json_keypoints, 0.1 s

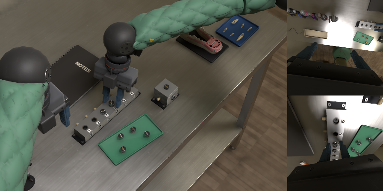R 760 54 48, -9 23 -97, -94 -35 0, 28. L 646 345 306, 0 0 -100, 0 -100 0, 110. Camera 152 577 1147, 41 -44 -80, -70 -72 4
{"right": {"points": [770.3, 26.0, 164.4, 782.3, 62.6, 48.3, 737.6, 45.7, 48.1]}, "left": {"points": [646.0, 345.1, 425.9, 645.8, 280.0, 305.9, 645.7, 410.0, 305.8]}}

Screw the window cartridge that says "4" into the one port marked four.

{"right": {"points": [769.1, 35.0, 166.6, 781.6, 65.5, 48.8, 737.9, 46.3, 48.8]}, "left": {"points": [646.0, 345.3, 425.8, 645.7, 280.1, 305.9, 645.7, 410.1, 305.7]}}
